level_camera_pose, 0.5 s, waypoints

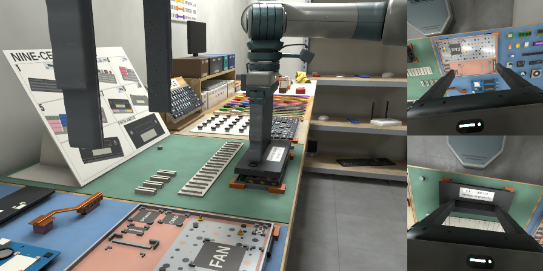R 124 223 737, 0 100 0, -32 0 -95, 119. L -68 63 317, 0 100 0, -28 0 -96, 128. Base. Camera 277, 0 26 97, 100 1 0
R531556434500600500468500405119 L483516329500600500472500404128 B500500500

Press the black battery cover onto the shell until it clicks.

R531557434500600500468500405111
